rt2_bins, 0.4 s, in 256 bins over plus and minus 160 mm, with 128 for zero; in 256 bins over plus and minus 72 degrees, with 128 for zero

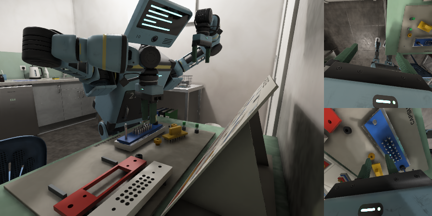R 441 -241 104, 0 1 -100, -99 13 0, 40. L 371 177 322, 0 0 -100, 0 -100 0, 110. Base. Camera 898 -627 282, -69 69 -23, 70 71 2

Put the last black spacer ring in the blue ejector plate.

0 172 68 101 127 127 158 162 128 128 128 128 128 128 0 128 128 128
